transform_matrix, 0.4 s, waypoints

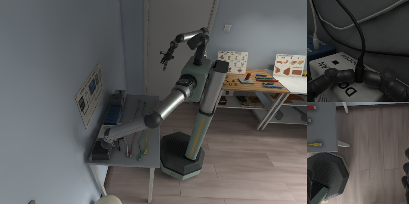R 411 -275 310, 30 13 -95, 43 -91 1, 126, tips 0 -75 145, 23 74 147, 0 74 147, -23 74 147. L 469 540 39, 31 -65 -70, -27 65 -71, 9, tips 0 15 128, 23 -78 145, 0 -11 131, -23 -78 145. Base. Camera -71 1124 1016, 29 -72 -63, -91 -41 5
right matrix: 0.855 0.425 0.296 0.411 0.404 -0.905 0.133 -0.275 0.325 0.006 -0.946 0.310; gripper: 0.126; thumb: 0.000 -0.075 0.145; index: 0.023 0.074 0.147; middle: 0.000 0.074 0.147; ring: -0.023 0.074 0.147
left matrix: -0.914 -0.265 0.306 0.469 -0.404 0.647 -0.647 0.540 -0.026 -0.715 -0.699 0.039; gripper: 0.009; thumb: 0.000 0.015 0.128; index: 0.023 -0.078 0.145; middle: 0.000 -0.011 0.131; ring: -0.023 -0.078 0.145
base: 0.000 0.000 0.000

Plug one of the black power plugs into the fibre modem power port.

right matrix: 0.855 0.425 0.297 0.411 0.404 -0.905 0.134 -0.274 0.326 0.005 -0.946 0.310
left matrix: -0.924 -0.238 0.300 0.432 -0.379 0.671 -0.637 0.530 -0.049 -0.703 -0.710 0.067; gripper: 0.024; thumb: 0.000 0.022 0.128; index: 0.023 -0.098 0.133; middle: 0.000 -0.020 0.130; ring: -0.023 -0.100 0.131
